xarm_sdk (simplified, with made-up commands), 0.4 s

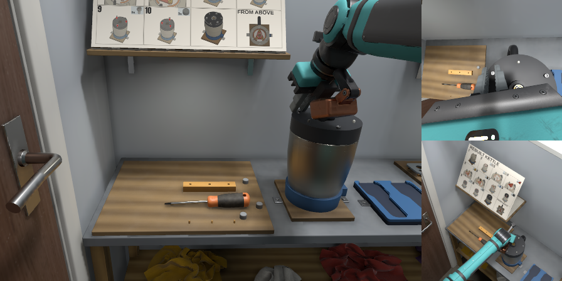R 487 148 244, 49 29 -82, 51 -86 0, 14. Base. Camera -226 185 451, 89 22 -41, 25 -97 3
arm.set_servo_cartesian([486.7, 147.8, 243.8, 179.9, -34.9, 30.9])
arm.set_gripper_position(112)
base.move(0.0, 0.0, 0.0)

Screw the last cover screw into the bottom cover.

arm.set_servo_cartesian([486.9, 148.2, 243.0, 180.0, -34.8, 51.8])
base.move(-0.2, -0.1, 0.0)
